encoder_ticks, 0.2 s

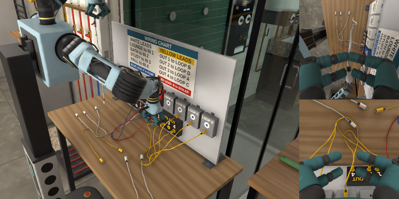R joints 33 81 -63 120 67 -67 -49, 359 -341 204, 4 1 -100, 0 100 1, 25, tips 19 -20 109, 19 21 109, -19 20 109, -19 -20 109. L joints 126 41 -83 107 128 -107 -104, 349 118 623, 0 -4 -100, 100 1 0, 0, tips 19 4 108, 19 -7 108, -19 -11 107, -19 11 107. Torso joints 923. Base. Camera -268 -1089 884, 55 68 -49, 78 -62 1
2427,2973,1335,3411,2806,1284,1492,25,19,-20,109,19,21,109,-19,20,109,-19,-20,109,3485,2514,1107,3271,3501,833,861,0,19,4,108,19,-7,108,-19,-11,107,-19,11,107,923,0,0,2048

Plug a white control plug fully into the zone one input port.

2427,2974,1335,3411,2806,1284,1492,25,19,-20,109,19,21,109,-19,20,109,-19,-20,109,3485,2514,1107,3270,3501,833,861,0,19,-7,97,19,11,91,-19,6,92,-19,-6,92,923,0,0,2048
